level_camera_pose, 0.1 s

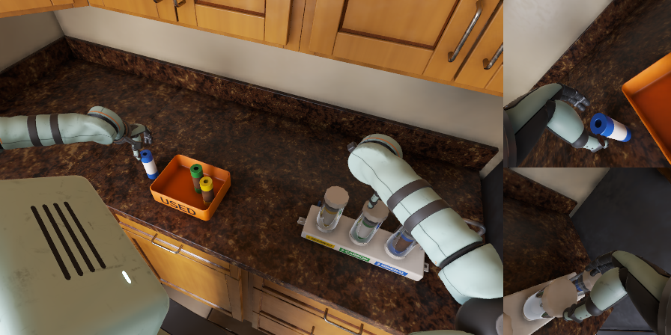R 318 567 369, 0 100 0, 100 0 9, 69, tips 13 -2 104, 17 80 105, 3 80 105. L -320 648 614, 0 100 0, -18 0 -98, 57, tips 12 -4 104, 17 -74 105, 3 -74 105. Base. Camera 777, 1 77 64, 100 -1 0
R580642342500600500600500509069t500500500i500500500m500500500 L420662404500600500482500402057t500500500i500500500m500500500 B500500500

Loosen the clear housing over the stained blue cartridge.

R585640340500600500598500479070 L420662403500600500482500402057t500499500i500501500m500501500
